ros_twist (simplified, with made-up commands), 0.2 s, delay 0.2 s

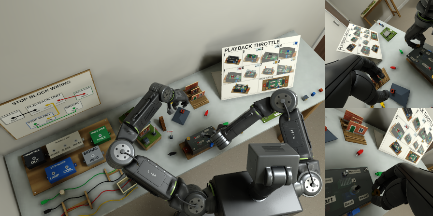R 395 -6 928, -1 1 -100, 83 -55 -1, 8, tips 9 28 104, 20 48 105, 4 49 104, -9 36 47, -18 35 43. L 503 172 1082, 0 0 -100, -33 94 0, 24, tips 13 -21 104, 20 -57 105, 6 -57 105, -8 -33 56, -18 -33 50. Base. Camera -136 378 2256, 48 -10 -87, -17 -99 2

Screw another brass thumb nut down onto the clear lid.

right_twist: {linear: {x: -0.002, y: 0.003, z: 0.002}, angular: {x: 0.02, y: -0.01, z: 1.38}}
right_gripper: {position: 0.013}
right_thumb: {thumb_x: -0.001, thumb_y: -0.013, thumb_z: 0.002}
right_index: {index_x: 0.000, index_y: 0.005, index_z: 0.001}
right_middle: {middle_x: 0.000, middle_y: 0.010, middle_z: 0.001}
right_ring: {ring_x: 0.000, ring_y: 0.000, ring_z: 0.000}
right_little: {little_x: 0.000, little_y: 0.000, little_z: 0.000}
left_twist: {linear: {x: 0.000, y: 0.000, z: 0.000}, angular: {x: 0.00, y: 0.00, z: 0.00}}
left_gripper: {position: 0.024}
left_thumb: {thumb_x: 0.000, thumb_y: 0.000, thumb_z: 0.000}
left_index: {index_x: 0.000, index_y: 0.000, index_z: 0.000}
left_middle: {middle_x: 0.000, middle_y: 0.000, middle_z: 0.000}
left_ring: {ring_x: 0.000, ring_y: 0.000, ring_z: 0.000}
left_little: {little_x: 0.000, little_y: 0.000, little_z: 0.000}
cmd_vel: {linear: {x: 0.000, y: 0.000}, angular: {z: 0.00}}
